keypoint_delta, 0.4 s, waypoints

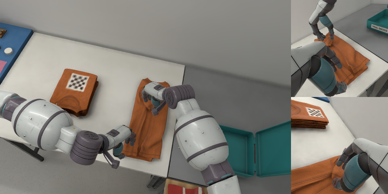R 88 895 451, -3 100 -4, -50 2 87, 37, tips 21 29 153, 30 87 155, 6 87 154. L -16 892 240, 21 96 -16, -47 -5 -88, 42, tips 21 -27 153, 30 -89 155, 6 -89 154. Base. Camera 986, 6 88 47, 100 -7 0

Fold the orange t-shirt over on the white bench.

R545505338440500504477491526t500498500i500502500m500501500 L489519476518507526514489537t500500500i500500500m500500500 B500500500
